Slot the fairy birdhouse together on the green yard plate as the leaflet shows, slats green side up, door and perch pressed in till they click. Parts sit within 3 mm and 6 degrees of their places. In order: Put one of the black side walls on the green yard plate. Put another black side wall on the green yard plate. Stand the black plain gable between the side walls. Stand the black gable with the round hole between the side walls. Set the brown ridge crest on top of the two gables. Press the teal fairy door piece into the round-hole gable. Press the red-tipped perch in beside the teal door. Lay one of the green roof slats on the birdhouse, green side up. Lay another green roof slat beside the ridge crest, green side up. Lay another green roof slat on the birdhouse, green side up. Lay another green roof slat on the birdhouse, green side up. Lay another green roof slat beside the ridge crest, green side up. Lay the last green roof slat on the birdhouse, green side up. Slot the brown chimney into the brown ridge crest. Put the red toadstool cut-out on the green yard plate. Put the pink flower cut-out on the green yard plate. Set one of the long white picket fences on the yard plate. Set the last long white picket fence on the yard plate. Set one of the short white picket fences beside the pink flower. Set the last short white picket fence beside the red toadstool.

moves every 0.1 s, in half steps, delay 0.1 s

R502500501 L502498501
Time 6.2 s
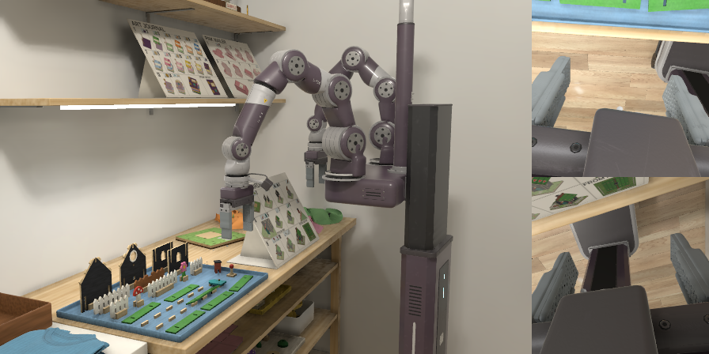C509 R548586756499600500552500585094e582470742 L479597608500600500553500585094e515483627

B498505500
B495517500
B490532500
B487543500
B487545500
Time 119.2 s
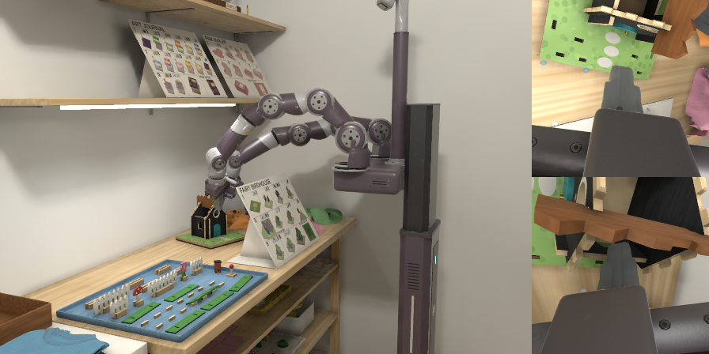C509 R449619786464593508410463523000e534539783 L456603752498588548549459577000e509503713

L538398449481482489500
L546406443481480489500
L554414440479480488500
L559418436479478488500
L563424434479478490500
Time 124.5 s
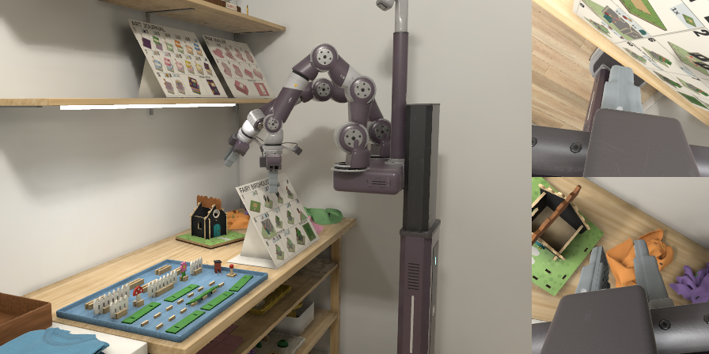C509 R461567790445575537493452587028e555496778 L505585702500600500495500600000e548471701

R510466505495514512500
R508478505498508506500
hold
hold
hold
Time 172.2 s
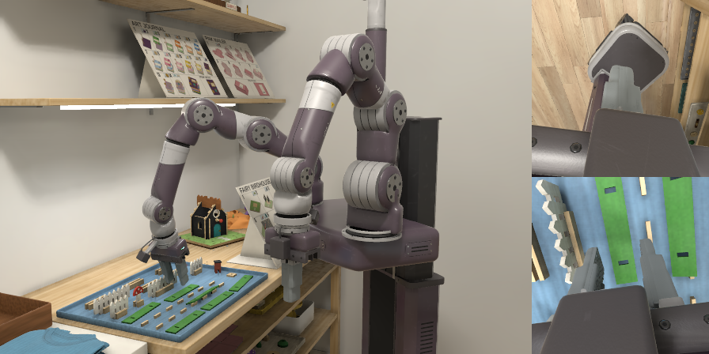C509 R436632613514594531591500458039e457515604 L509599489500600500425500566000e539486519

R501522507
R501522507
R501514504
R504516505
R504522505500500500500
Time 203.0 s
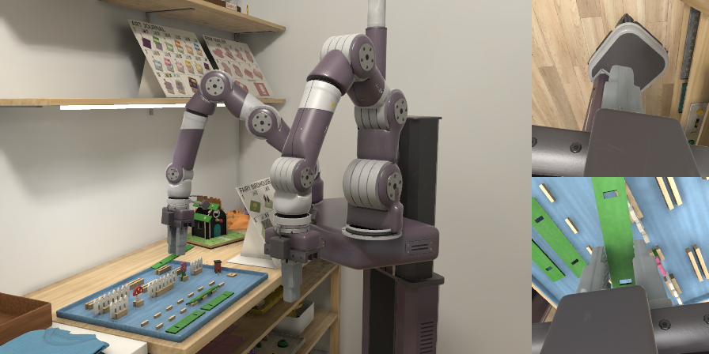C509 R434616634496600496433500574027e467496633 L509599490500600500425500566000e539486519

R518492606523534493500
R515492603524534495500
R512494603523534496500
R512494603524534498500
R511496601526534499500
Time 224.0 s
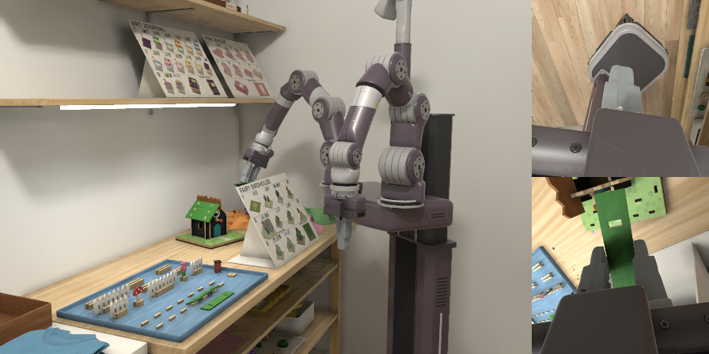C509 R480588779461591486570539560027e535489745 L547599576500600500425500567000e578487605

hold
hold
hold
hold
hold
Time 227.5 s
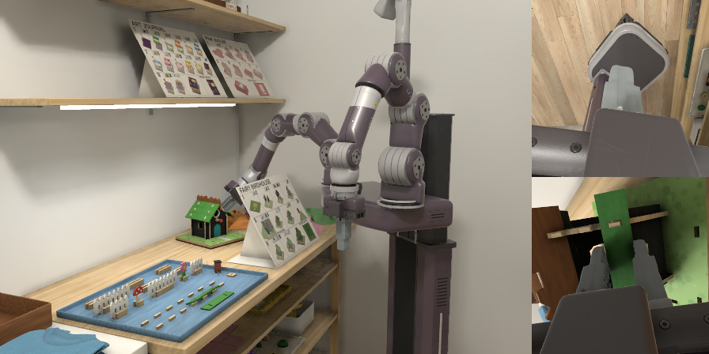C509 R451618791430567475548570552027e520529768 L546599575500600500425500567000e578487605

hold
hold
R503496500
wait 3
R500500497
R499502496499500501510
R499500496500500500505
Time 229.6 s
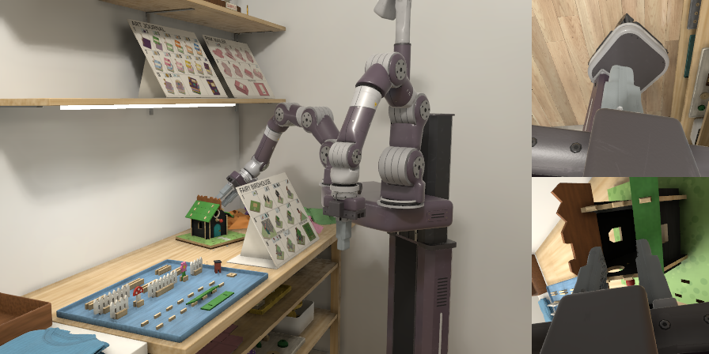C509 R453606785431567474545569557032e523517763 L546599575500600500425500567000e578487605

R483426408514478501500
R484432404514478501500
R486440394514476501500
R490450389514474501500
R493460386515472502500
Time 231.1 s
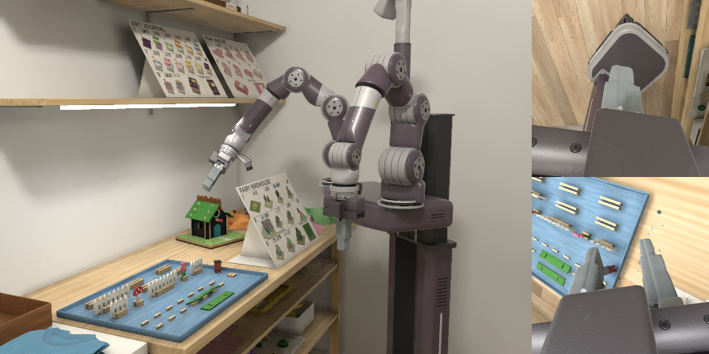C509 R448580698450578462482533593038e527488713 L546599575500600500425500567000e578487605

R510506382511466506500e486500457 Le500502500
R510510382511466506500
R511512380511464506500
R513516382509466508500
R514520383509466508500
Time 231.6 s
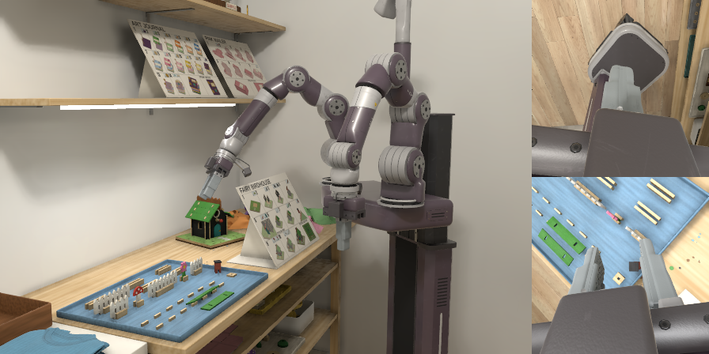C509 R450583667459580457453521586038e524490701 L546599575500600500425500567000e578487605

R517524386508466506500
R518528388507468507500
R519536389505468509500
R522542392505470509500
R526552397505470509500
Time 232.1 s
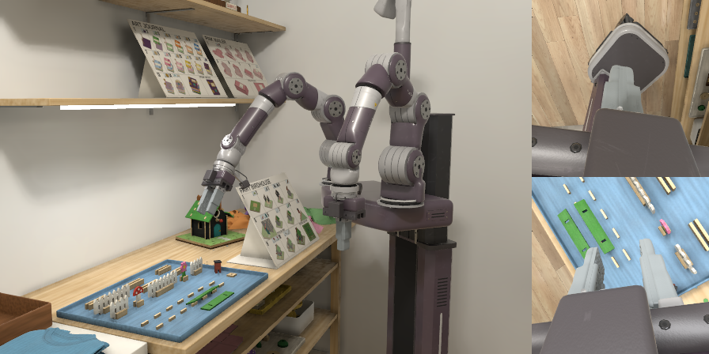C509 R454590641465581453432512572038e519496690 L546599575500600500425500567000e578487605

R528560405504472507500
R529570412504474507500
R530578420504476507500
R531584424501476507500
R528584427501478507500
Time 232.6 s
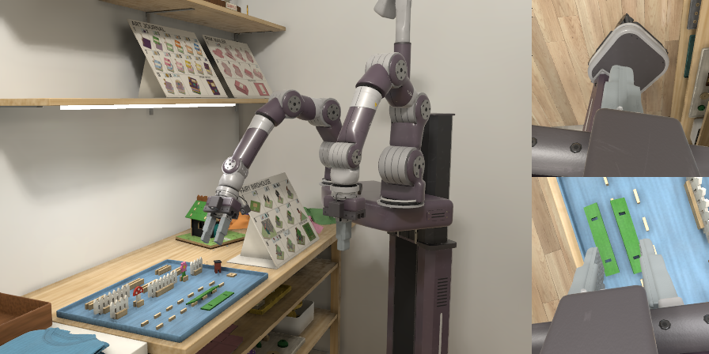C509 R460608617472582450416504554038e516511675 L546599575500600500425500567000e578487606

R521580436500484506500
R514578447501488504500
R506568465500492503500e490568471
R500554479e490554480
R499530490
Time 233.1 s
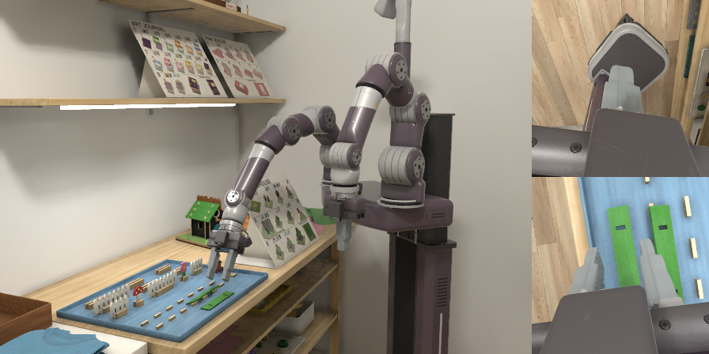C509 R465629601476582448409500542038e514531665 L546599575500600500425500567000e578487606

hold
hold
hold
hold
hold
R498498504
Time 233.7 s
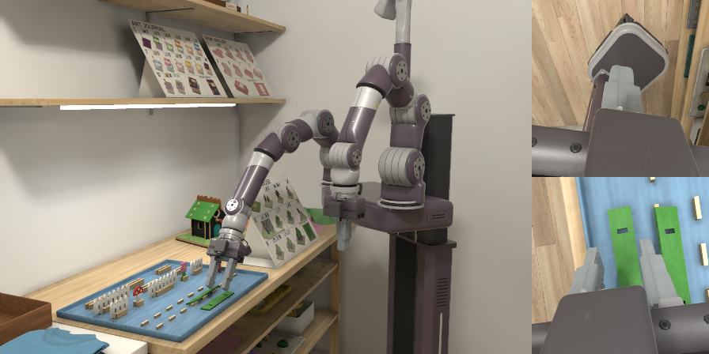C509 R465633600476582448409500542038e513535663 L546599575500600500425500567000e579488606

hold
hold
hold
R497512497
R495524494500500503500
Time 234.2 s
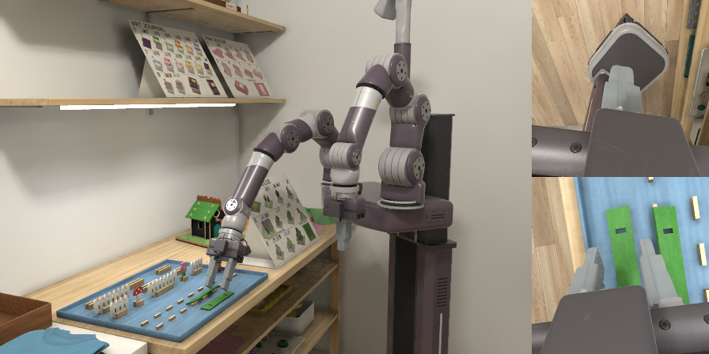C509 R464633600476582448409500542038e513535664 L546599575500600500425500567000e579488606

R495528491
R496524493
R498518494
R499514496
R499508499
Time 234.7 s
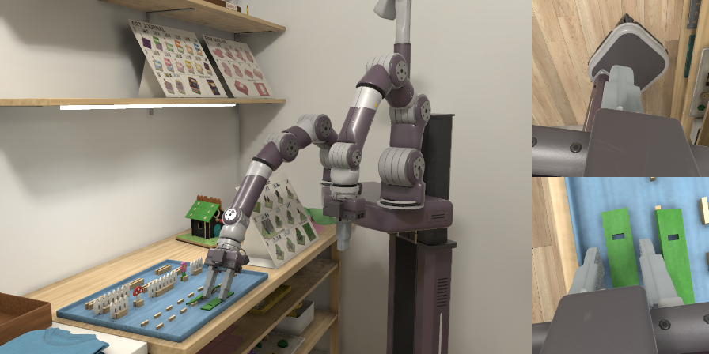C509 R463640598475582448409499542038e512541662 L546599575500600500425500567000e579488606

R500506500
hold
hold
hold
R500500500500500500462
hold
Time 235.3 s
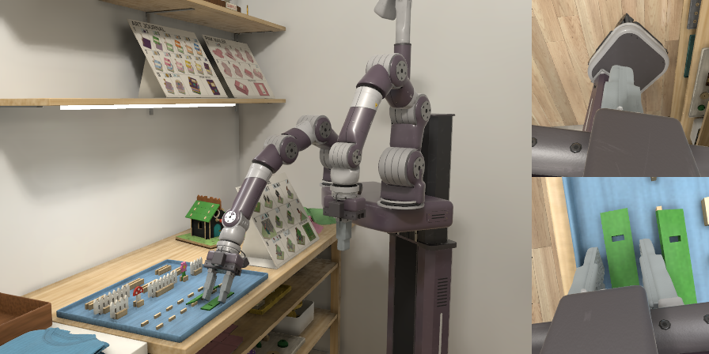C509 R463641597475581448409499542038e512543661 L546599575500600500425500567000e579488606

hold
hold
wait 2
R501496501
R501490501
R501482501
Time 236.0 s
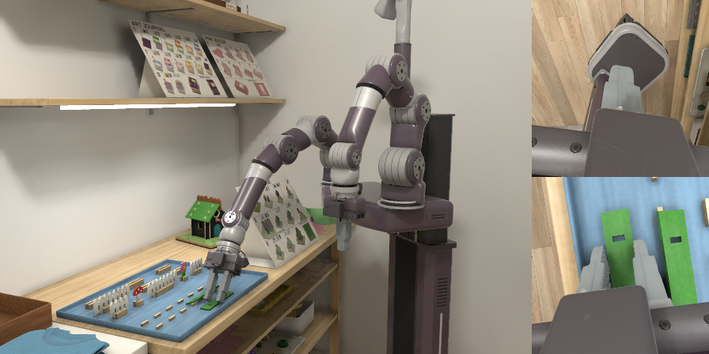C509 R463640597475581448409499542027e512543661 L546599575500600500425500567000e579488606

R502474506
R499460514
R494446527
R487432546
R482422564
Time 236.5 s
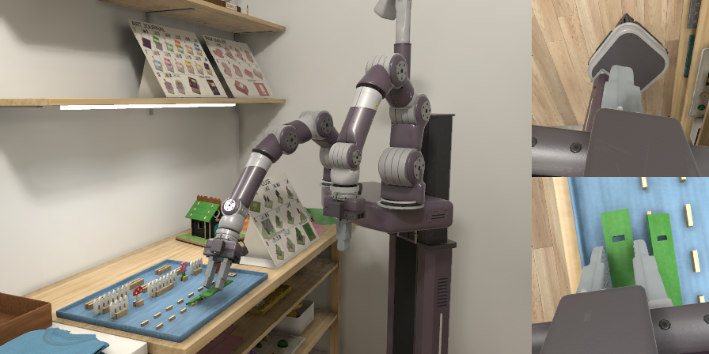C509 R462631601475581447409499542027e512536663 L546599575500600500425500567000e579488606

R477416574
R478414578
R478414578501500499500e496418549 Le500502500
R477416579e494452527 Le496496496
R477418582
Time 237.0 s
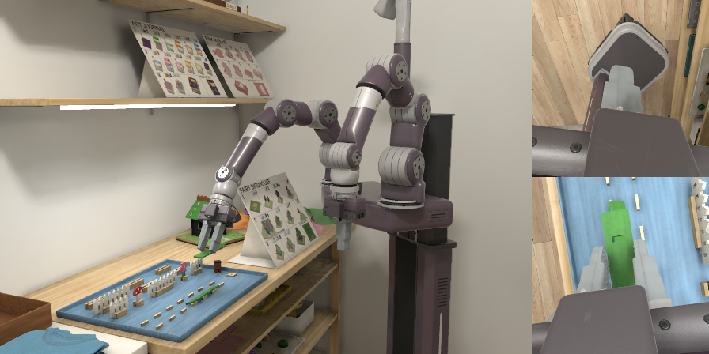C509 R456609619475581447409499542027e512516676 L546599575500600500425500567000e579488606

R478420587
R479422591
R480430595
R481438599
R481444602500502500500
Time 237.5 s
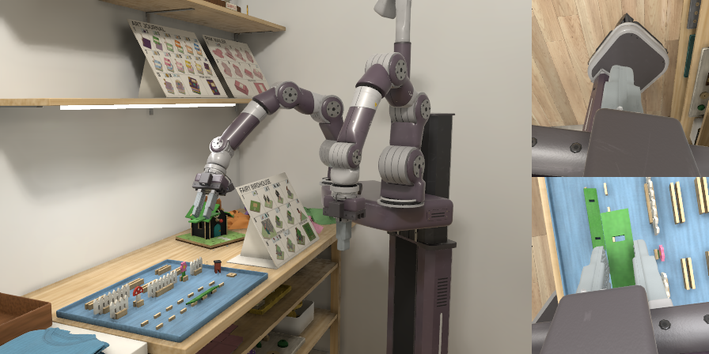C509 R450590642475581447409499542027e516502691 L546599575500600500425500567000e578487605

R479450606498512504500
R479456609497524508500
R481462608494532511500
R482466607491536511500
R483474601490538509500
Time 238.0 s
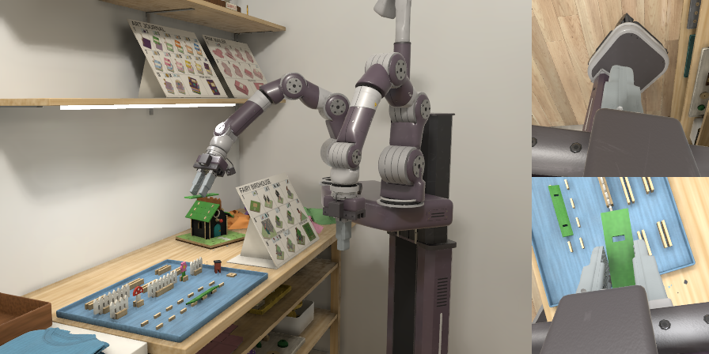C509 R444578669461577450418496557027e522494705 L546599575500600500425500567000e578487605

R483478598488538508500
R486482595487536509500
R489484593484536509500
R489486590483538507500
R489488587481536506500
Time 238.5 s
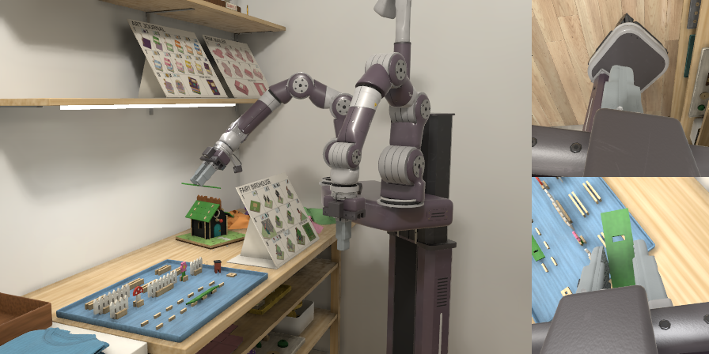C509 R440573696438566457444501583027e531494714 L546599575500600500425500567000e578487605

R489492587480534504500
R491494586479534503500
R491494586476534503500
R492494585476532503500
R495496585476532503500
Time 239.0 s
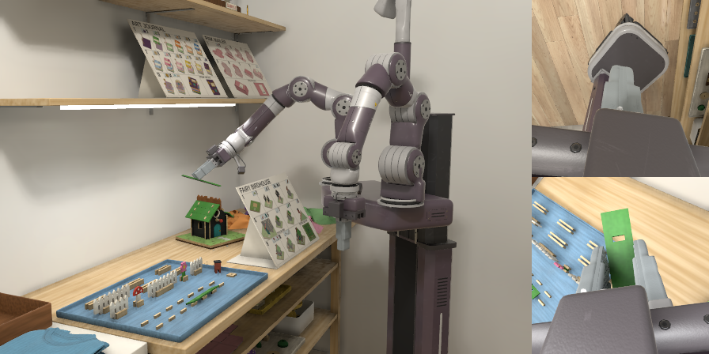C509 R438572719425556465470519594027e533497721 L546599575500600500425500567000e578487605

R495496585476530503500
R495500585473530503500
R496502586472530501500
R499502586470530500500
R499504586470528500500
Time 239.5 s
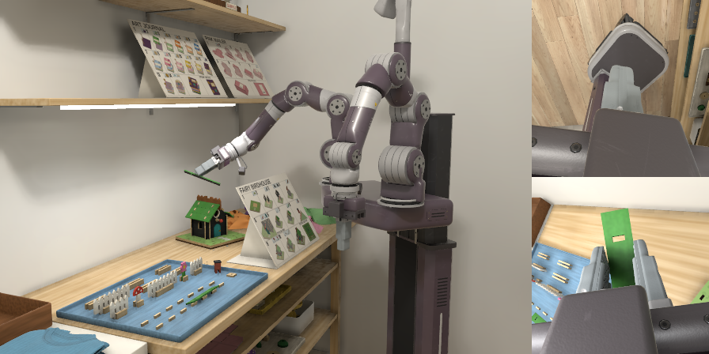C509 R436572741416548473495542591027e531501730 L546599575500600500425500567000e578487605

R500508588472526498500
R500512591472526498500
R503518591470528497500
R506524591470528497500
R513534593471526494500
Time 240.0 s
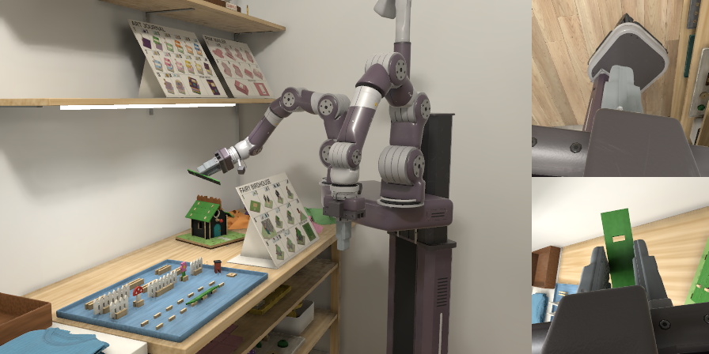C509 R437577765412544481516565575027e528507741 L546599575500600500425500567000e578487605

R519546590471526494500
R525566582472526493500
R531580571474526491500
R532584560477522489500
R527580548482520489500
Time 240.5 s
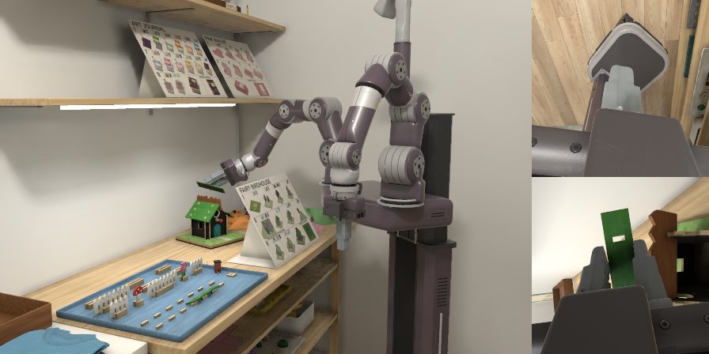C509 R442592784412545488533578553027e526516752 L546599575500600500425500567000e578487605

R513566526489514491500
R501552504
R496528496499502499500
hold
hold
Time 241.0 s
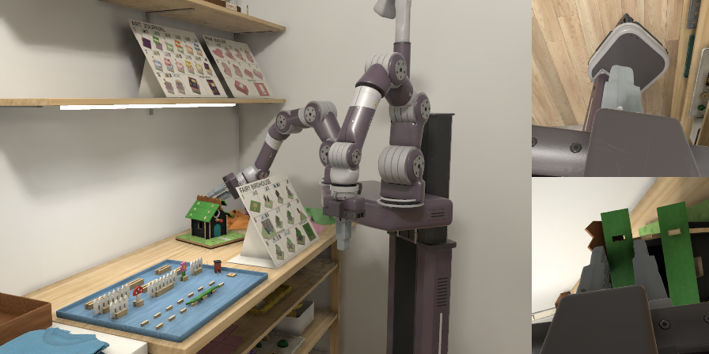C509 R444606789413549491541580544027e524526758 L546599575500600500425500567000e578487605

hold
hold
hold
R502496496
R503496495
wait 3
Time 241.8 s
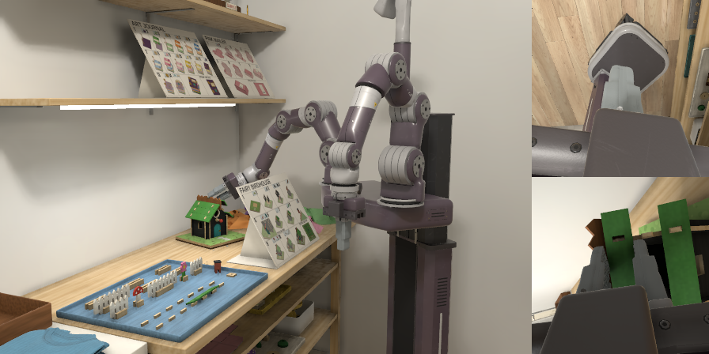C509 R444605788413549491541580544027e524525758 L546599575500600500425500567000e578487605

R499500496
R498504494
R498504494
R498504494
R498502494
R499502496
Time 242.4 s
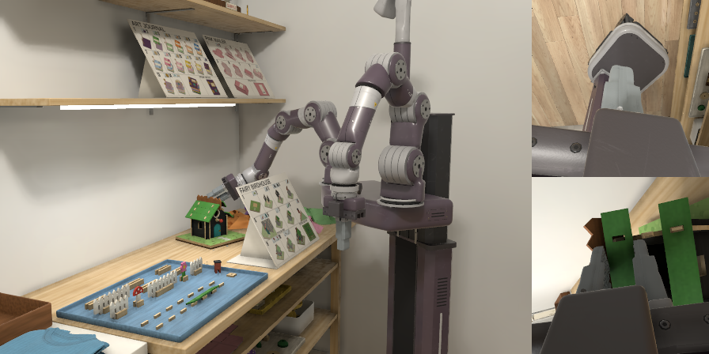C509 R443607787413549491541580544027e523526757 L546599575500600500425500567000e578487605

R499502496
R500502494
hold
R501498499
hold
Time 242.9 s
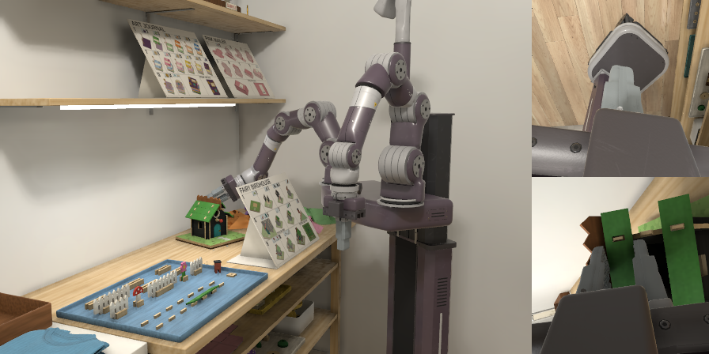C509 R442608786413549491541580544027e523527757 L546599575500600500425500567000e578487605

hold
R501498499500500500510
R503498500500500500505
hold
R501498499
hold
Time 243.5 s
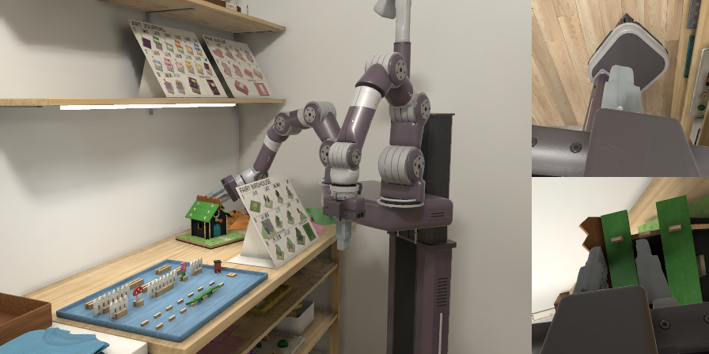C509 R442608787413549491541580544032e523527757 L546599575500600500425500567000e578487605

hold
hold
hold
R504494502
R508488503
R521474500503498500500
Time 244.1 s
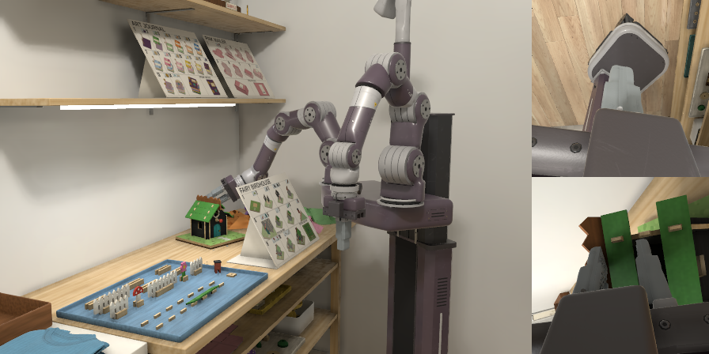C509 R443607787413549491541580544032e523526757 L546599575500600500425500567000e578487605

R533458492506496498500
R527436470516490494500
R516424449523482490500
R506428431528476489500
R500440425529474488506
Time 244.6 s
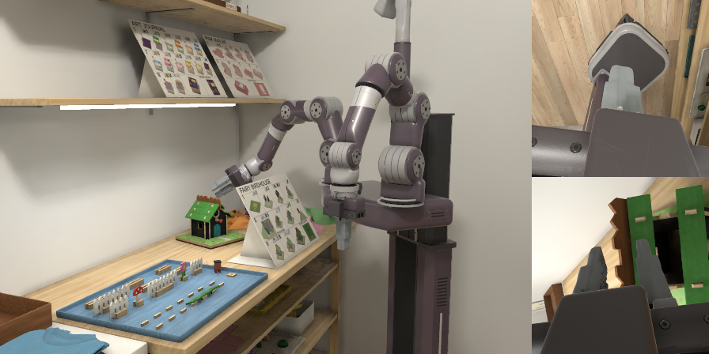C509 R448594780417554491540571557032e529511748 L546599575500600500425500567000e578487605

R500456422529472488500
R502466421528472489500
R502476421525472489500
R503482422526470487500
R505486424526468487500
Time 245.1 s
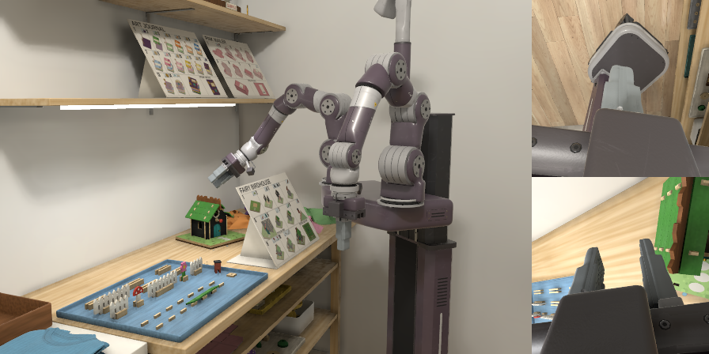C509 R448585763424564488532553579038e531501737 L546599575500600500425500567000e578487605

R503488425525468489500
R503490425523466490500
R504492427523466490500
R506494431520466490500
R506494431520466490500
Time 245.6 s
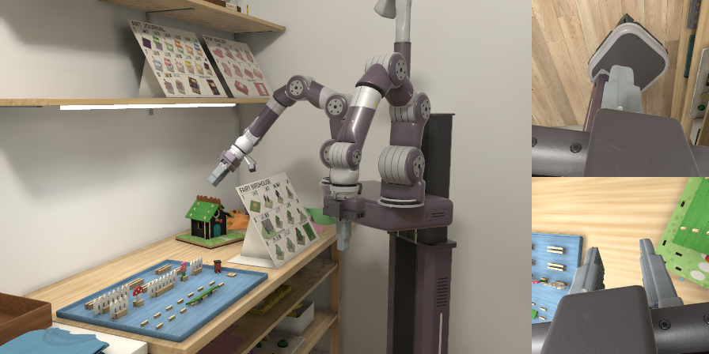C509 R449582742436575483509528596038e533493726 L546599575500600500425500567000e578487605

R506494431519466491500
R506494431519466491500
R506496431517464493500
R506496431516462491500
R507498432515464492500
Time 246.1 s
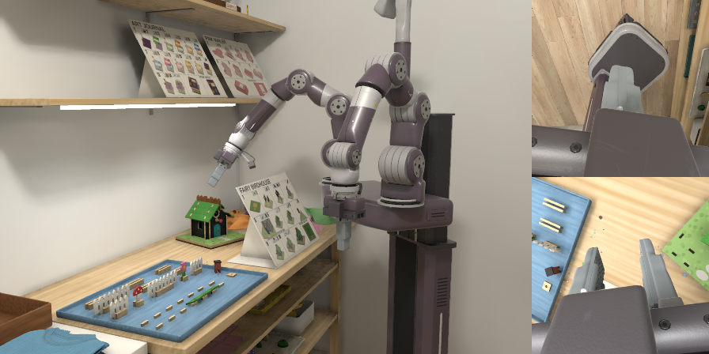C509 R450581726447582480483513598038e532490721 L546599575500600500425500567000e578487605

R507498432513464494500
R507498430513462494500
R506498428512462492500
R506498428510462494500
R507500427510462494500
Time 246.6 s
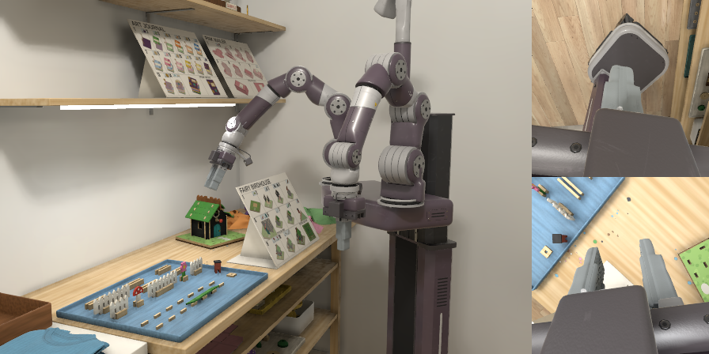C509 R451581707460589476452502588038e529488715 L546599575500600500425500567000e578487605

R506502422509462495500
R506504420506462495500
R507506414506460495500
R507508411504460496500
R506512404503460497500
